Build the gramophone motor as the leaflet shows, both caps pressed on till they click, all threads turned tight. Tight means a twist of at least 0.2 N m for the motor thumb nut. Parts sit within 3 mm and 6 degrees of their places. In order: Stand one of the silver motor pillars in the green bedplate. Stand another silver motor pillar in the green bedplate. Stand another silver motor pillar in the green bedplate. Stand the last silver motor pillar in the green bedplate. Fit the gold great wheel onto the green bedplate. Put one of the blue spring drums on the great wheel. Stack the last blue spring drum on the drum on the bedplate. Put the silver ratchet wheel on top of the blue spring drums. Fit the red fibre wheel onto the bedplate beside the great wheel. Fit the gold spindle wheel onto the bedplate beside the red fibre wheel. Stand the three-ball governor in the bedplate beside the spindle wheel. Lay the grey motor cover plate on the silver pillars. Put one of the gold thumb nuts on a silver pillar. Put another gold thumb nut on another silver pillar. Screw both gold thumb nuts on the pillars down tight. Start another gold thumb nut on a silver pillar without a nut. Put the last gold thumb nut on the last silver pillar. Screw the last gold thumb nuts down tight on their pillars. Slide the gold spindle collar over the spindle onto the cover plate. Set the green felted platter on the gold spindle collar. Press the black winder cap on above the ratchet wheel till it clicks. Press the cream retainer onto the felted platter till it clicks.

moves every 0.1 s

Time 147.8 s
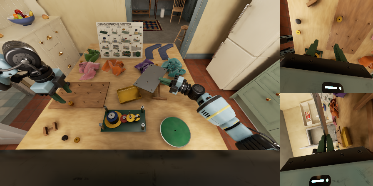C551 R532601361416500554500600500004e609599261 L412594320500600500501500600053e362541261 E500552

R480484496501517501500e514489501
R481485495501517501500e517476511
R484485493501516501500e515469519
R486485491501516501500e507473520
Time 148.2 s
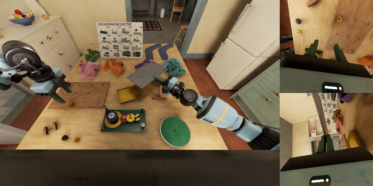C551 R524595359433499574500600501004e616589265 L412594320500600500501500600053e362541261 E500552

R488489489501517501500e498486516
R489488488502517501500e490499512
R491491487501517501500e485510508
R491491485501517501500e479519503
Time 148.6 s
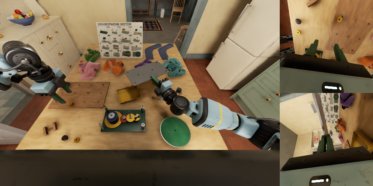C551 R520591354456499590500600500004e613586271 L412594320500600500501500600053e362541261 E500552

R492492483502517500500e475523501
R494493482502517500500
R494494480502517501500
R494493477502517501500
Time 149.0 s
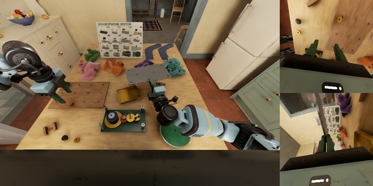C551 R516589346481500598500600500004e601596272 L412594320500600500501500600053e362541261 E500552

R495495476502516501500
R497496479502514501500
R498497487502509501500
Re494501501
